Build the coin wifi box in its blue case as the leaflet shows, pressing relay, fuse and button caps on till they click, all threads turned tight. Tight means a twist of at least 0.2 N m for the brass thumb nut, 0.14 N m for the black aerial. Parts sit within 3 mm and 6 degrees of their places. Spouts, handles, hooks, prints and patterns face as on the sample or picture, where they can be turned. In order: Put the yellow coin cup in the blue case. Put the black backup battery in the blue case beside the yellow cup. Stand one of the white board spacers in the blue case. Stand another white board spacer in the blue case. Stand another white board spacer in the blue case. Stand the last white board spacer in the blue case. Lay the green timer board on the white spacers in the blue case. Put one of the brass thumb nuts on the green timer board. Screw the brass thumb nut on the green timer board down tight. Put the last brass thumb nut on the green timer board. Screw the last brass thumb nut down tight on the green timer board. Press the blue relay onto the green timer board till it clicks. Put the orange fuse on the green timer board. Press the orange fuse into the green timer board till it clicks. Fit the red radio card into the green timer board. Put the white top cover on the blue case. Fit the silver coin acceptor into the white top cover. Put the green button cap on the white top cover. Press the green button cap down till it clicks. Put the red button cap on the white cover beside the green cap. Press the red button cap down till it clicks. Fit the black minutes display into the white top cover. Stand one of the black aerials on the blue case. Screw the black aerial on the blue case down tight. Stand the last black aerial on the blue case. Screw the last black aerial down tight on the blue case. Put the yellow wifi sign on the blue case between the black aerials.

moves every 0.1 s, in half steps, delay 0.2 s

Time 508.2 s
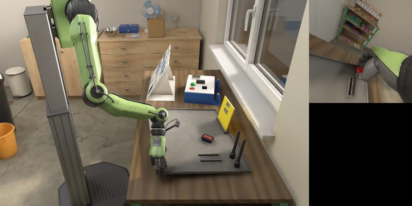C530 R509693444504599489482490402026t514530624i524568625m506574626r490543556e444616469

R565454470501536496500t501505499m500497500
R556452476505536497500t499487505i501503502m500503503r500497510
R547454487506536499500t498489506i501501502m500501503
R537454496510534500500t499492504m500499502
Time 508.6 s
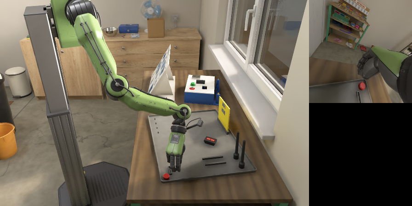C530 R525683436504599486457489410000t517547619i522559623m506562622r490543556e465611475

R528456504512530502500t500501502i501496501m500497501
R520462511512526502500t500504500i500495500m500496500
R514470514512522502500t500505500i500494500m500495500
R508478513510516502500t500505500i500494500m500495500
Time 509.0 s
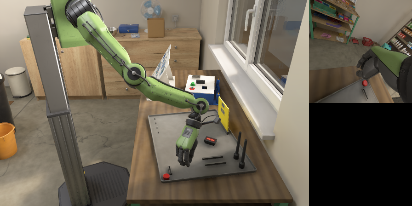C530 R533674435501600492436495423009t515537624i523560626m506562625r490540566e483601481

R505484509506510501500i500494500m500495500
Rm500495500
R500498502m500495500
Rt500503499i500497499m500499500
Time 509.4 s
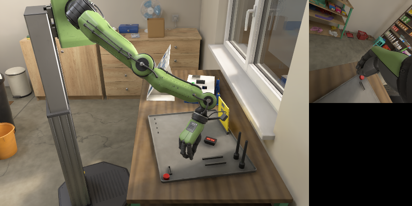C530 R536669438500600499427499431000t515542625i524553626m506556625r490540566e491593484

Rt501511496i499494498m500497498r500500499
Rt502517493i498491496m499494496r500500497
Rt501508497i498495498m500497498
Rt500503499i499498499m500499500r500500497 B500500502
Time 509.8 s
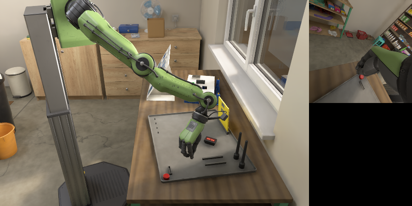C530 R536669438500600499427499432000t515543624i524551626m506553625r490540566e491593484

Rr500500497 B500500508
Rr500501497 B500500517
Rt501504499m500499499 B500500528
R503498505 B500500537
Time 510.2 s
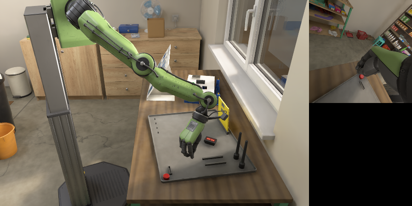C530 R536669439500600499428499431000t515544624i524551626m506553625r490540562e491593484

B500500546
Rr500500501 B500500553
R499500502 B500500560
B500500567
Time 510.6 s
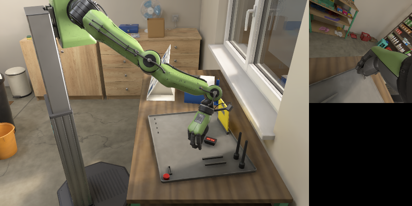C530 R547669454500600499435500424000t515544624i524551626m507553625r490541560e498593494

B500500573
B500500577
R501498503 B500500580
B500500583
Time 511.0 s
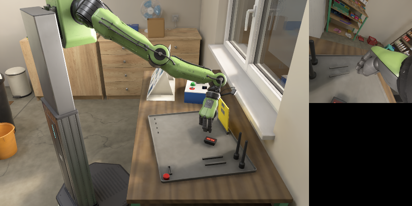C530 R563669485500600499451499413000t515544624i524551626m507553625r490541561e507593515

B500500585
R499500502 B500500585
B500500584
B500500582
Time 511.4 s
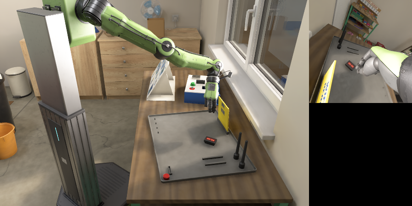C530 R574669527500600499473499404000t515544624i524551626m507553625r490541561e512593543

B500500579
B500500576
B500500570
B500500564
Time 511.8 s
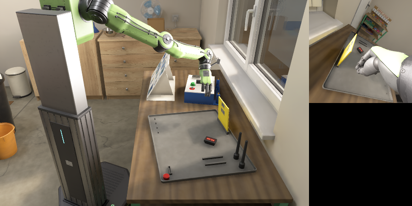C530 R574669571501600499496499400000t515544624i524551626m507553625r490541561e510593571

R501500497 B500500557
B500500549
B500500541
B500500532
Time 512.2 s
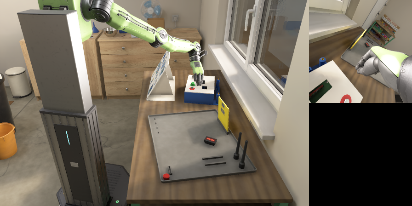C530 R567669605501600499516499401000t515544624i524551626m507553625r490541561e504593593

R502500499 B500500524
B500500514
R503500497
hold
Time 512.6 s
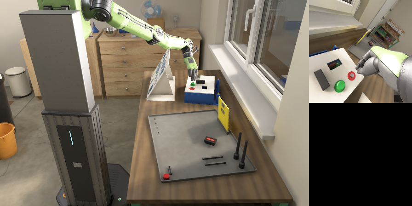C530 R561669621501600499525499403000t515544624i524551626m507553625r490541561e500593603

hold
hold
hold
R501502496
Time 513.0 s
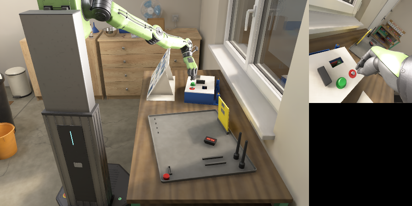C530 R560669623501600500526499404000t515544624i524551626m507553625r490541561e499593604

R501506491500502500500
hold
hold
hold
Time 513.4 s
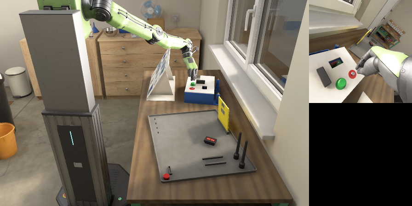C530 R561670622501600500526499403000t515544624i524551626m507553625r490541561e500593604

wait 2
R499504498
R500518500e500518500
R500534500e500538500
R500542500e500546500
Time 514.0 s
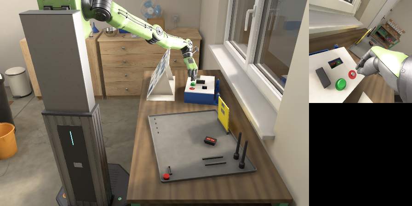C530 R561670621501600500525500403000t515544624i524551626m507553625r490541561e500592604

R503536501e502540499
R500524500e500526500
hold
hold
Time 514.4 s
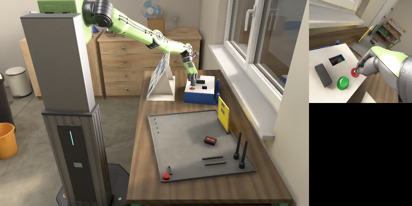C530 R561678621501600500525499403000t515544624i524551626m507553625r490541561e500600604

hold
R500500500
hold
hold
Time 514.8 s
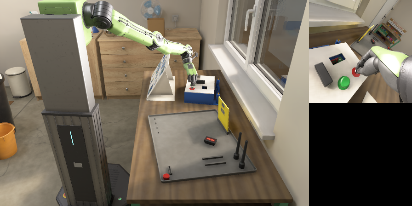C530 R561679621501600500525499403000t515544624i524551626m507553625r490541561e500602604

hold
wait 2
R499506503500496500500
R499512503500494500500
R498514501500492500500
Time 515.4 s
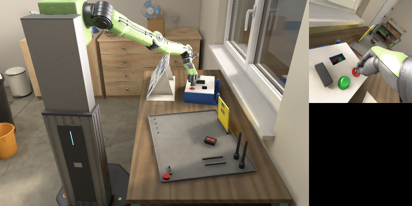C530 R561679621501600500526500403000t515544624i524551626m507553625r490541561e500601604

R498510501500494500500
R499508503500494500500
R500508500500494500500
R500506500
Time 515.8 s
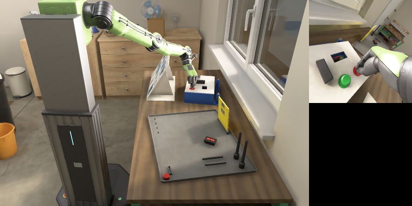C530 R561681622501600500530500405000t515544624i524551626m507553625r490541561e499603604

Rt501507498i498496499m500498500
Rt502514494i497492497m499495498r500500499
Rt502520492i497489496m499493497r500501498
Rr500501497
hold
Rt502512495i497492497m500495498r500501498
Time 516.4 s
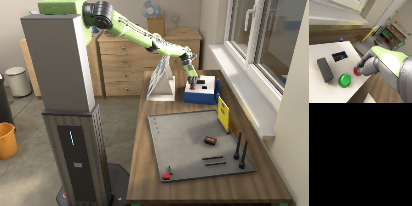C530 R561682621501600500533500405000t515546624i524551626m506552624r490541560e499604603

Rt501506498i498495498m500498500r500500499
Rt501504498i499497498m500499500r500499502
Rt501506498i499496498m500498500
Rt501509497i498495498
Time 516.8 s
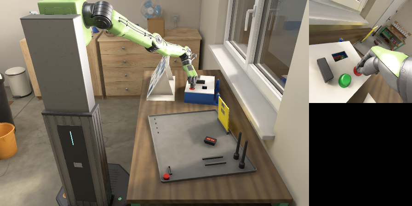C530 R561682622501600500533500405000t515545624i524551626m506552624r490542557e499604603

Rt501510496i498494498m500497499
Rt502511496m500496499
R500502500t502512495i498493497m500496498
R500486500496502501500t502513495i498492497m500495498r500501499
R503470501494500500500
R511468496493492498500t501506497i498498498m500499499r500500501
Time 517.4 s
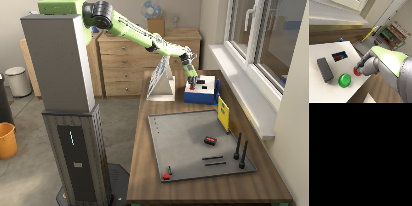C530 R561682622501600500533500405000t515546624i524551626m506552624r490541559e499604603

R519480489494486496500t500492500i500508500m500507500r500499505
R521492488496484495500t500484501i500513500m500512501r500498507
R518500492499486496500t500483501i501513500m500511501
R509502497499492498500i499508500m500507501
